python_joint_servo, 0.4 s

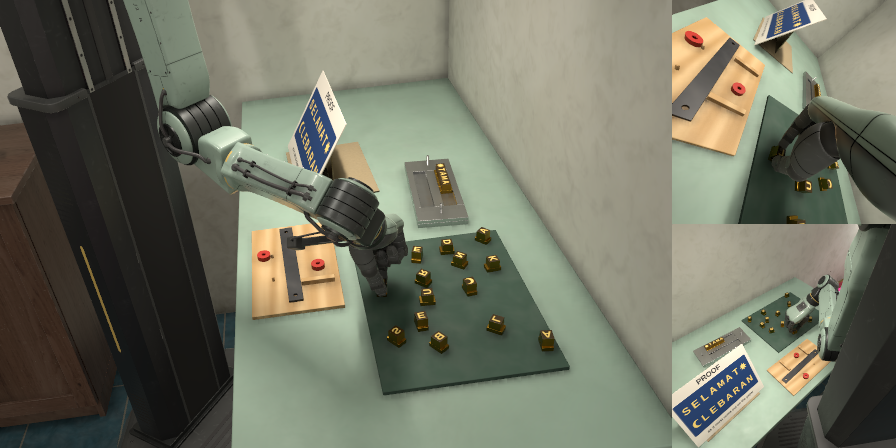R joints 14 1 92 38 -104 -120, 432 36 36, 16 7 -98, -32 95 2, 4, tips 19 38 148, 21 72 150, 8 52 86, -13 48 76. Torso joints 760. Base. Camera 847 -740 757, -45 70 -56, 87 49 -8
arm.servo_j([0.240, 0.009, 1.598, 0.659, -1.813, -2.096])
arm.gripper.move(0.004)
arm.move_thumb(0.019, 0.038, 0.148)
arm.move_index(0.021, 0.072, 0.150)
arm.move_middle(0.008, 0.052, 0.086)
arm.move_ring(-0.013, 0.048, 0.076)
torso.move(0.760)
base.move(0.000, 0.000, 0.000)

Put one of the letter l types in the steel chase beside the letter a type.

arm.servo_j([0.227, -0.001, 1.693, 0.678, -1.856, -2.010])
arm.gripper.move(0.000)
arm.move_thumb(0.020, 0.048, 0.146)
arm.move_index(0.022, 0.063, 0.147)
arm.move_middle(0.008, 0.053, 0.080)
arm.move_ring(-0.013, 0.050, 0.071)
